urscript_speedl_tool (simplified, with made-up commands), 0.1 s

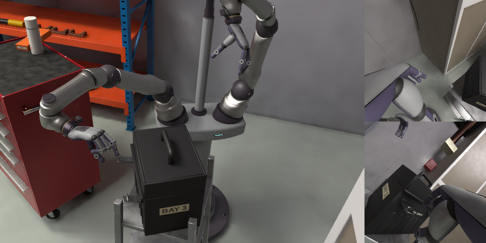R -223 798 861, 53 78 -33, 74 -62 -25, 28, tips 17 17 137, 26 86 138, 5 36 98, -11 31 88. L 207 552 1154, -41 90 -17, -84 -30 45, 106, tips 17 12 136, 28 -115 137, 5 -116 138, -18 -116 134. Camera 1825, 3 59 81, 100 -6 0

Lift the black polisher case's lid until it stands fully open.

right: speedl(in_tool([-0.092, 0.020, 0.068, -0.27, 0.02, 0.10]), a=5)
right: rq_move(131)
right: set_thumb([-0.001, -0.056, 0.001])
right: set_index([0.004, 0.052, 0.000])
right: set_middle([0.000, 0.000, 0.000])
right: set_ring([0.000, 0.000, 0.000])
left: speedl(in_tool([0.000, 0.000, 0.000, 0.00, 0.00, 0.00]), a=5)
left: rq_move(0)
left: set_thumb([0.000, 0.000, 0.000])
left: set_index([0.000, 0.000, 0.000])
left: set_middle([0.000, 0.000, 0.000])
left: set_ring([0.000, 0.000, 0.000])
